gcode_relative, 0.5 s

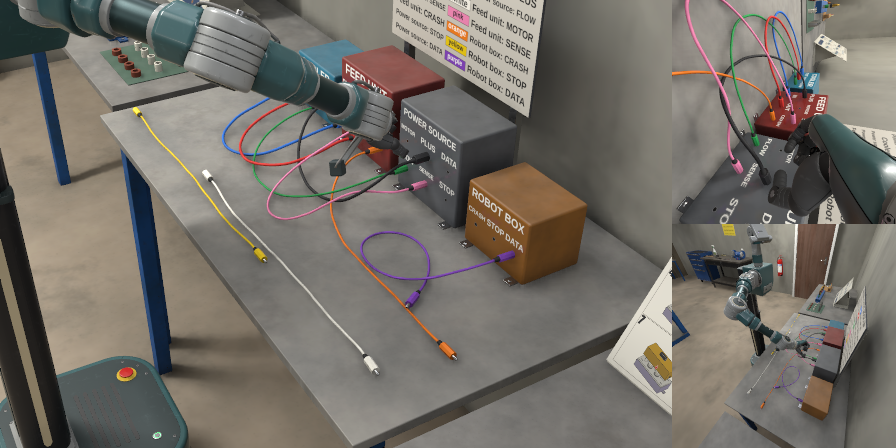R 602 -310 151, 73 2 -68, -8 100 -5, 14, tips 18 27 107, 18 67 108, 7 44 74, -10 41 64, -22 40 58. Base. Camera -196 -1547 989, 39 72 -57, 88 -48 0

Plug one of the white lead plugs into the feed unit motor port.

G91 G1 X-75.1 Y0.0 Z0.7 A0.0 B0.0 C0.0 S13.6
M100 (ring) 0.0 -1.1 1.3
M100 (little) 0.7 0.0 1.4
